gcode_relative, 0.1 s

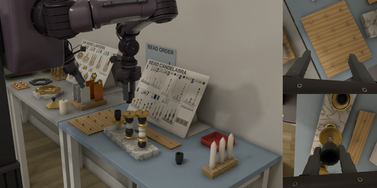R 415 -91 220, -1 0 -100, 97 26 -1, 31. L 393 247 197, 38 -23 -90, -51 -86 0, 70. Base. Camera -393 -1138 709, 60 72 -34, 77 -64 0

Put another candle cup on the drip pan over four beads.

T1 G91 G1 X0.4 Y0.3 Z-7.7 A0.3 B-0.3 C0.0 S23.3
